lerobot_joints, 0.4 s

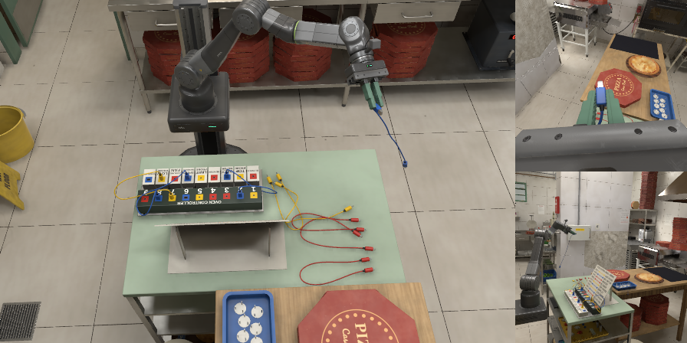R joints -62 45 34 -51 60 -133, 580 581 571, 87 22 -44, 32 -93 17, 14. Torso joints 537. Base. Camera 1491 225 1536, -58 1 -81, 3 100 -1
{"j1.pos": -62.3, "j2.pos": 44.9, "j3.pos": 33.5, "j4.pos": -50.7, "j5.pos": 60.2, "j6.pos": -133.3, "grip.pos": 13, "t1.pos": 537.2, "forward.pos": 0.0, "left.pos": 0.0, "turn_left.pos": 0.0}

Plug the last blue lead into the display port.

{"j1.pos": -60.0, "j2.pos": 40.2, "j3.pos": 28.8, "j4.pos": -33.8, "j5.pos": 55.9, "j6.pos": -146.1, "grip.pos": 0, "t1.pos": 537.1, "forward.pos": 0.1, "left.pos": 0.0, "turn_left.pos": 0.0}
